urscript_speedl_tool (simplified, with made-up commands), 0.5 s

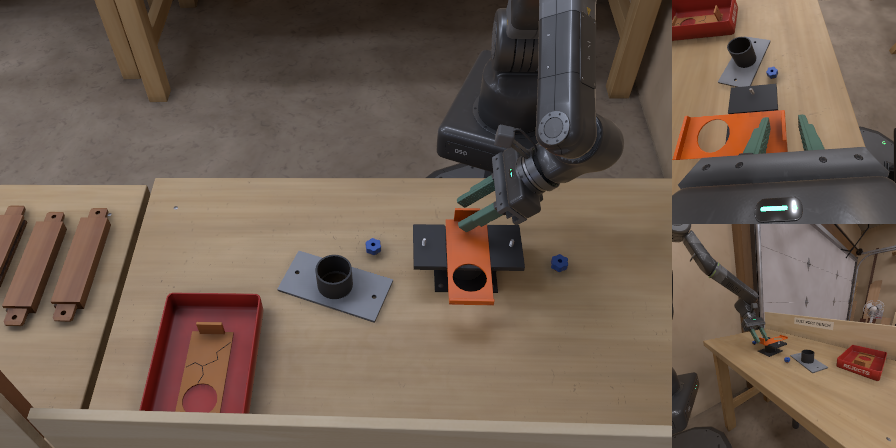R 158 891 738, -70 71 5, 6 -1 100, 40. Base. Camera 972, -5 78 63, 100 6 0

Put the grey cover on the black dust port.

speedl(in_tool([0.049, -0.011, -0.043, 0.56, 0.09, -0.28]), a=5)
rq_move(88)
set_base([0.000, 0.000, 0.000])
